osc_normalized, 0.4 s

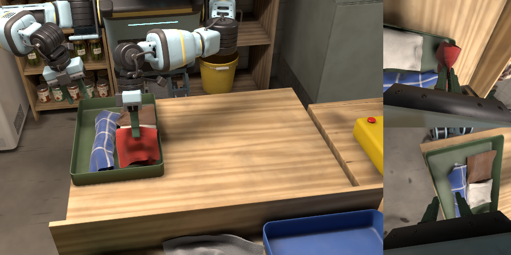R 416 -256 132, 0 23 -97, 0 97 23, 40. L 616 -83 133, 39 -1 -92, 92 0 39, 6. Base. Camera 1494 -39 832, -78 10 -62, 14 99 -1

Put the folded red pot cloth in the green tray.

[0.000, 0.000, 0.000, 0.000, 0.000, 0.000, 0.27, -0.059, -0.007, -0.140, -0.001, -0.025, -0.011, 1.00, 0.000, 0.000, 0.000]
